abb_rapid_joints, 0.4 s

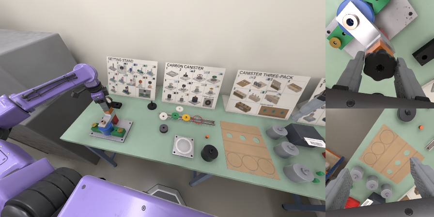R joints 170 68 49 111 64 152 -162, 353 -330 417, 0 0 -100, 64 77 0, 94. L joints 143 80 39 104 -47 -108 3, 455 442 183, 0 0 -100, 78 63 0, 49. Torso joints 816. Base. Camera 126 19 648, 63 16 -76, 24 -97 0
T_ROB_R: MoveAbsJ [169.9,68.5,49.4,111.4,63.8,151.5,-162.0], vmax, fine, tool0;
T_ROB_R: g_MoveTo 94.0;
T_ROB_L: MoveAbsJ [143.0,80.1,38.6,103.7,-47.3,-108.3,3.2], vmax, fine, tool0;
T_ROB_L: g_MoveTo 48.7;
Set_torso [815.6];
Set_base [0.0,0.0,0.0];

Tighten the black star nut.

T_ROB_R: MoveAbsJ [170.0,68.5,49.4,111.5,63.8,151.6,-162.1], vmax, fine, tool0;
T_ROB_L: MoveAbsJ [139.8,81.0,42.4,103.8,-47.4,-109.6,-54.6], vmax, fine, tool0;
T_ROB_L: g_MoveTo 38.7;
